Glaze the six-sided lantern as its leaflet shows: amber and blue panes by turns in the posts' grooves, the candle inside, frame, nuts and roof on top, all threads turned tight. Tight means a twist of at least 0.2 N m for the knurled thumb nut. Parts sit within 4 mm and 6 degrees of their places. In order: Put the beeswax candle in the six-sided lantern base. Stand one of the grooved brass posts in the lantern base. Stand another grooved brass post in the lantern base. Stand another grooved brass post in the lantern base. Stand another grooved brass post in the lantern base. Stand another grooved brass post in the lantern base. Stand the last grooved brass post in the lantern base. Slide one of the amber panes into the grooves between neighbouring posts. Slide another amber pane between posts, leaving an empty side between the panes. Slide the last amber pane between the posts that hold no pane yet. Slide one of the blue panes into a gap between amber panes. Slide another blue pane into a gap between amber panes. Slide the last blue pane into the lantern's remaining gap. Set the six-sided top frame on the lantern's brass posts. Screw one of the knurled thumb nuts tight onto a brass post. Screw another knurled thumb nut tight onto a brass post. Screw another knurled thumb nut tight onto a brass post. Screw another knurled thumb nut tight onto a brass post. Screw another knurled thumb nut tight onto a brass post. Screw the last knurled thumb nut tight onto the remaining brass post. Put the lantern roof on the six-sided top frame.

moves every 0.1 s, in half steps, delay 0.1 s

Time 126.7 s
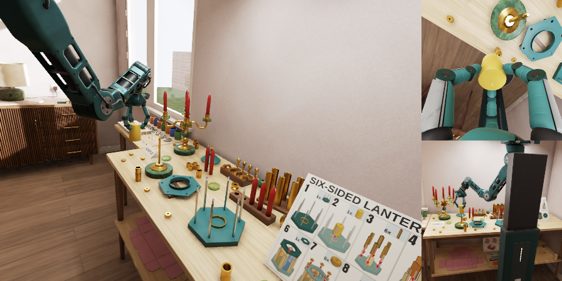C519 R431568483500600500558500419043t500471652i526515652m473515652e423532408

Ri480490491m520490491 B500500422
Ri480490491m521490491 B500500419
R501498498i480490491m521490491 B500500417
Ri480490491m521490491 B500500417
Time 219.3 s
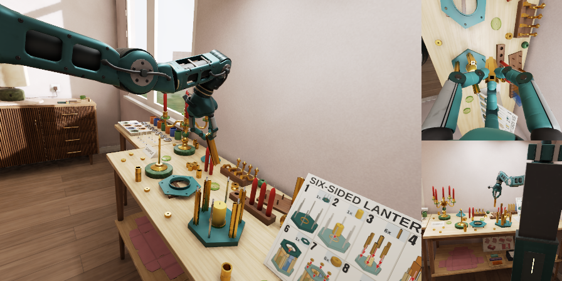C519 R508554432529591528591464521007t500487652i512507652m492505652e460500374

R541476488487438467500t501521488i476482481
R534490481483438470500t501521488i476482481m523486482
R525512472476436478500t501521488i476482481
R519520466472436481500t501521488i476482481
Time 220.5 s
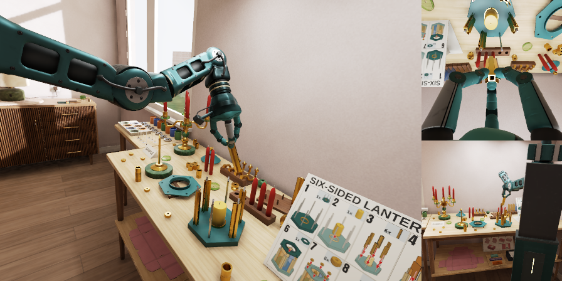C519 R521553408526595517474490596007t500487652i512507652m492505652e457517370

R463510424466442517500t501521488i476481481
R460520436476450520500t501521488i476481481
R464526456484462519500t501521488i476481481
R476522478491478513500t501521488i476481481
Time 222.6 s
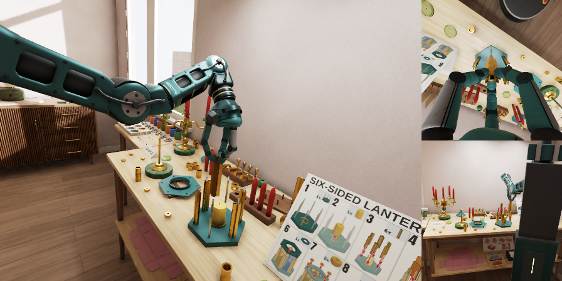C519 R513558391495600491439504579007t500487652i512507652m492505652e458519368

R500518500t501521488i477481481
R500520500t501521488i477481481
R500522500t501521488i477481481
R500522500t501521488i477481481
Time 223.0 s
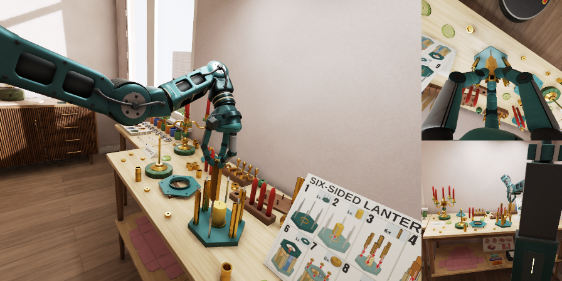C519 R513562391494599491439504579007t500487652i512507652m492505652e458520367

R500522500t501521488i477481481
R500522500t501521488i477481481
R500530500t501521488i477481481
R498542500t501521488i477481481
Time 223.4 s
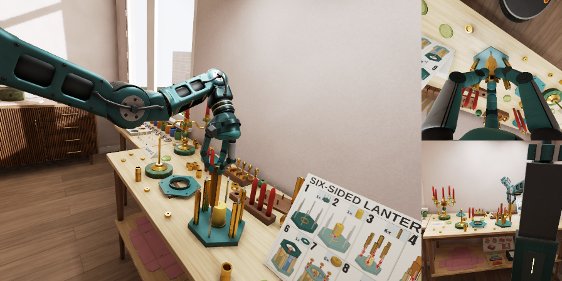C519 R513568391494599491439504579007t500487652i512507652m492505652e457522367

R498556500t501521488i477481481
R500564500t501521488i477481481
R500568500t501521488i477481481
R500568500t501521488i477481481
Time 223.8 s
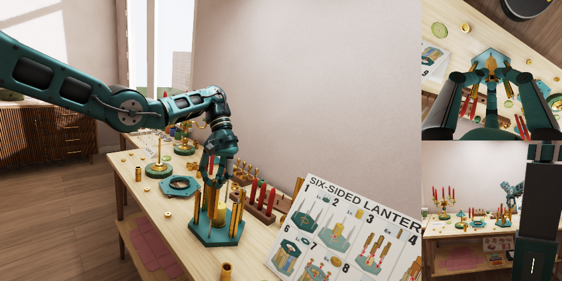C519 R513581391494599491439504579007t500487652i512507652m492505652e456523366

R500550500t501521488i477481481
R500522500t501521488i477481481
Rt501521488i477481481
Rt501521488i477481481
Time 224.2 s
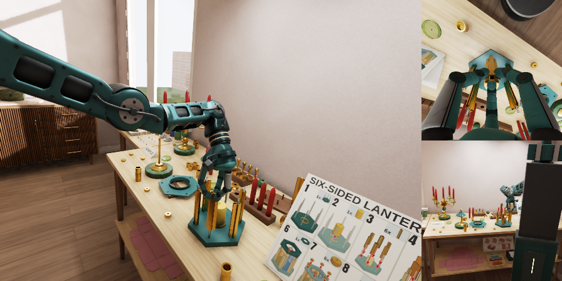C519 R513588391494599491439504579007t500487652i512507652m492505652e457523366

Rt501521488i477481481
R500504500t501521488i477481481e500506502
R500518500t501521488i477481481m522487484e500518502
R500534500t501521488i477481481e502530502
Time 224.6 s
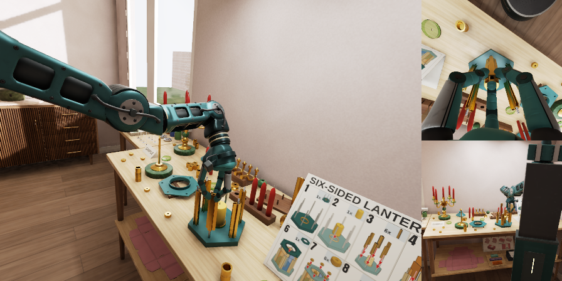C519 R513590391494599491439504579007t500487652i512507652m492505652e457524366

R500540502t501521488i477481481e502536502
R500534502t501521488i477481481e500540500
R498518500t501521488i477480481e502528500
Rt501521488i477480481e500510502
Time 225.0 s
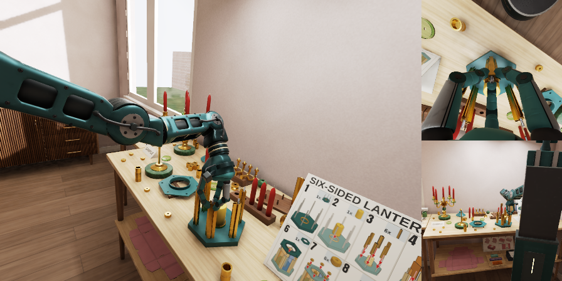C519 R513597391494599491439504579007t500487652i512507652m492505652e457532367

Rt501521488i477480481
Rt501521488i477480481
Rt501521488i477480481
Rt501519489i478484484m520488486
Rt500509496i490491494m509494495
Rt500499500i500500501m500500501
Rt500499500i501500500m499500500
Rt500499499i501501499m499501499
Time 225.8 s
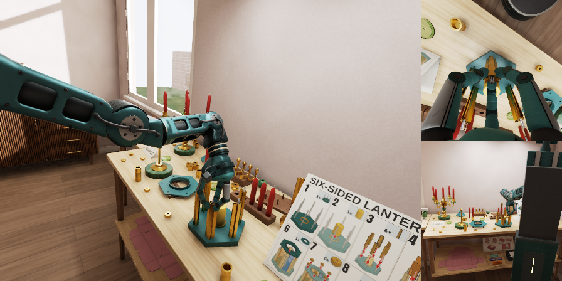C519 R513597391494599491439504579011t500484653i513508653m490506653e457531367

Rt500499499i501501499m498501499
R500502500t500497499i503502499m497502499
Rt500490500i509505500m488507500
Rt500485500i511507500m485508500
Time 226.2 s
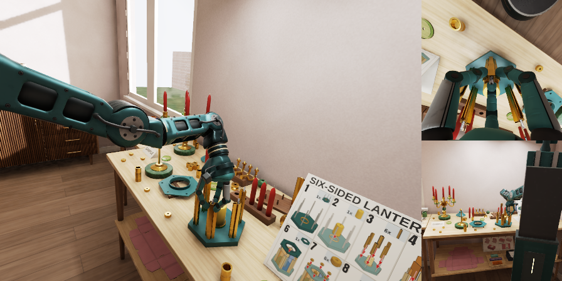C519 R512597391494599491439504579020t500480652i517510652m486508652e457532366

Rt500490501i509505501
Rt500496501
hold
Rt500501500
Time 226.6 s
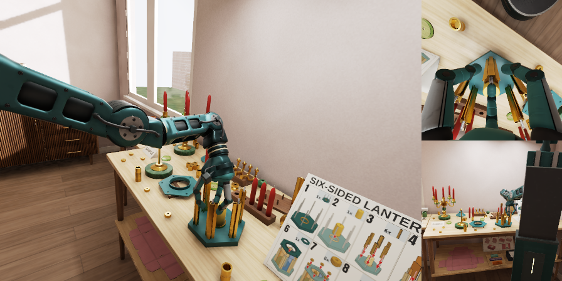C519 R512597391494599491439504579042t500471653i525515653m474515652e457532366

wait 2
R500496500
R500486500e502486502
R500472500e502468502
R500460500e502456502
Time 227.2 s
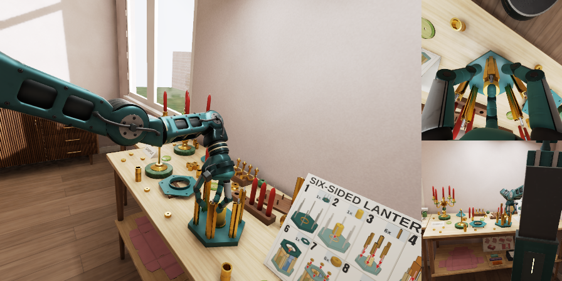C519 R513594392494599491439504579042t500471653i525515653m474515652e457528367

R498462500e500460500
R498474500e502474500
hold
hold
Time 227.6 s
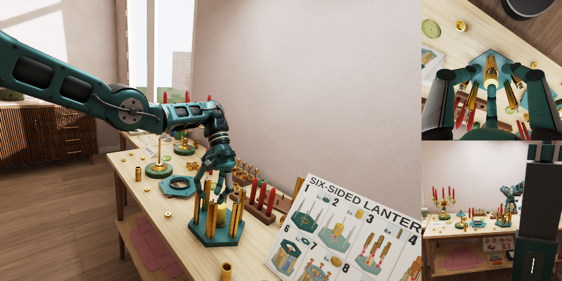C519 R512588391494599491439504579042t500471653i525515653m474515652e457523367

hold
hold
hold
R500470498500498498500
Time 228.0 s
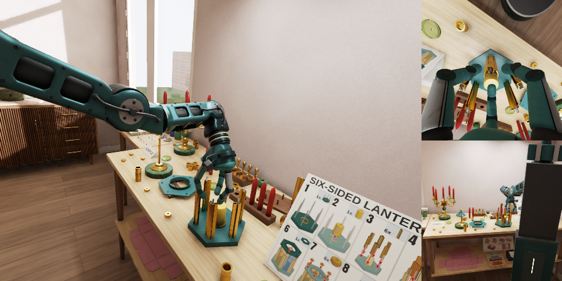C519 R512588392494599491439504579042t500471653i525515653m474515652e457523367

R500440498500498496500
R498422500501496494500
R498416500503494494500
R498416500502494496500
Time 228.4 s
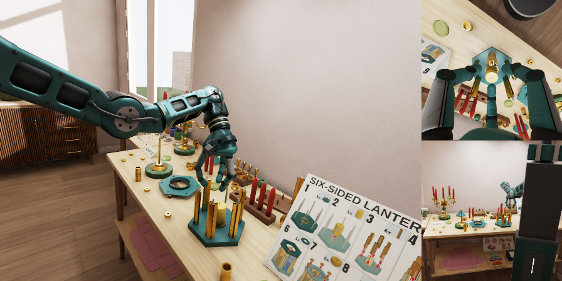C519 R513573392499600492437505578042t500471653i525515653m474515652e454527365

R498420500500496496500
R500432500500496496500
R500452500
R500474500
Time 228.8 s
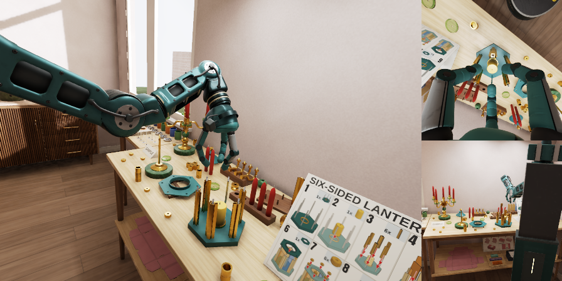C519 R512559391502600493435506576042t500471653i525515653m474515652e455525366

hold
hold
hold
B502500500
B508500500
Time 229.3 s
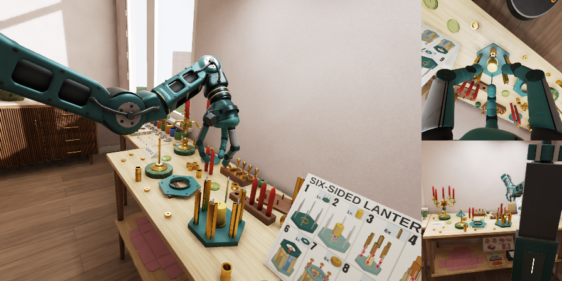C519 R512558392501600493435506576042t500471653i525515653m474515652e455525367

B517500500
B527500500
R508504501500500500500 B535500500
B543500500
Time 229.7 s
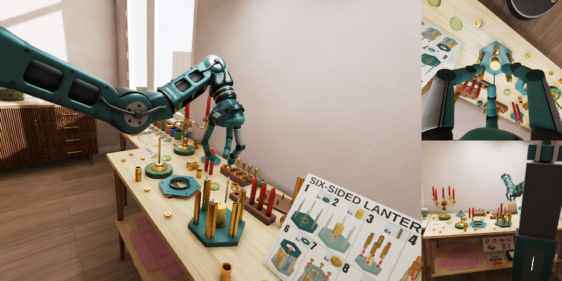C519 R520557393502600493435506576042t500471653i525515653m474515652e465525369

B550500500
B556500500
B562500500
B566500500
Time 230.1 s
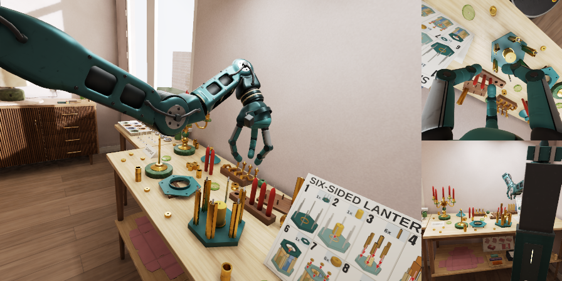C519 R542558398502600493435506576042t500471653i525515653m474515652e488525374

B569500500
B570500500
B571500500
B570500500
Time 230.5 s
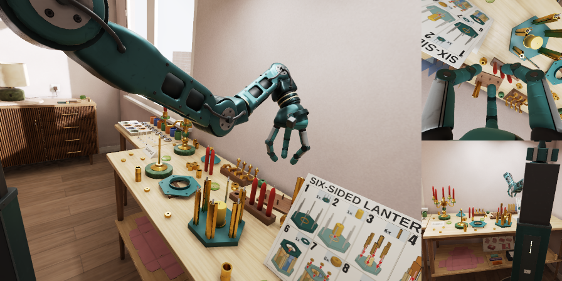C519 R571558405502600493435506576042t500471653i525515653m474515652e517525381

R498500500 B569500500
B565500500
B561500500
B555500500
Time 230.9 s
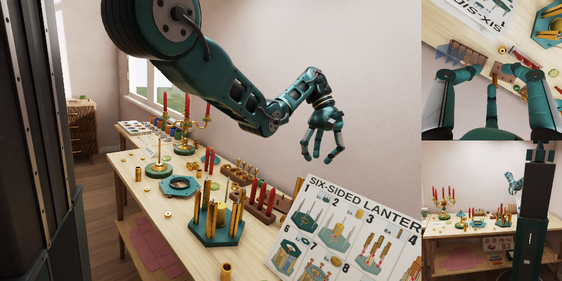C519 R599558411502600493435506576042t500471653i525515653m474515652e545525387

B549500500
B542500500
B534500500
B525500500
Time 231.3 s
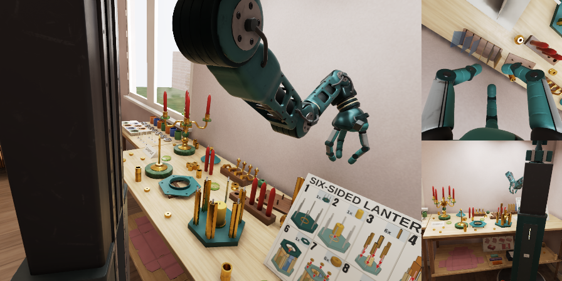C519 R619558416501600493435506576042t500471653i525515653m474515652e563525391

B516500500
B507500500
hold
hold
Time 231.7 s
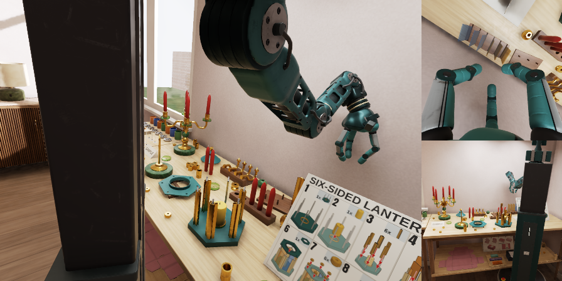C519 R625558417501600493435506576042t500471653i525515653m474515652e567525392

R484514519502488500500
R472534544502474502500
R460550564502464504500
R450558578504456504500
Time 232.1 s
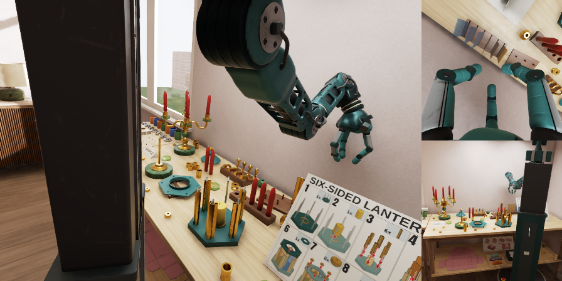C519 R620562423501600494426505567042t500471653i525515653m474515652e562529394

R444562581506452503500
R444566579506450503500
R451570572506452501500
R458574564506456501500
